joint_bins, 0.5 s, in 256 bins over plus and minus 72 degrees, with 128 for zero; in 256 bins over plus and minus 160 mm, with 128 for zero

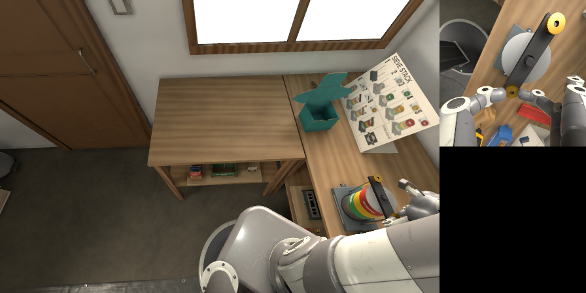R joints 28 14 -12 131 -1 36 -27, 380 -260 205, 8 -4 -100, 87 -49 9, 20, tips 0 -24 158, 30 112 167, 0 19 161, -30 116 164. Torso joints 844. Base. Camera -4 190 875, 41 24 -88, 51 -86 0

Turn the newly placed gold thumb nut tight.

125 128 126 128 127 128 140 7 128 130 127 128 127 130 128 125 126 128 127 128 128 128 128 128
